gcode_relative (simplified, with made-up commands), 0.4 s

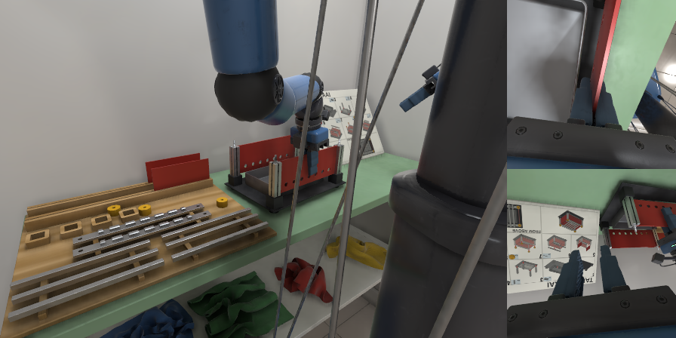R 432 -361 251, 47 53 -70, -75 66 0, 26. L 396 -54 88, 7 -14 -99, -90 -43 0, 7. Base. Camera -283 260 362, 91 -20 -35, -22 -98 0

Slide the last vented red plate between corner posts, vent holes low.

T2 G91 G1 X0.0 Y0.0 Z0.0 A0.0 B0.0 C0.0 S26.3
